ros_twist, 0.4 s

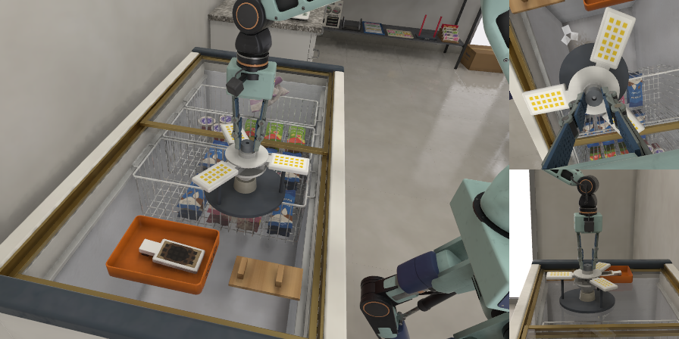R 584 -100 154, 0 1 -100, 100 6 0, 30. Base. Camera 463 568 605, 12 -78 -62, -98 -19 6

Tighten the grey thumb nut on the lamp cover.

twist: {linear: {x: 0.000, y: 0.000, z: 0.000}, angular: {x: 0.03, y: 0.02, z: -2.07}}
gripper: {position: 0.000}
cmd_vel: {linear: {x: 0.000, y: 0.000}, angular: {z: 0.000}}
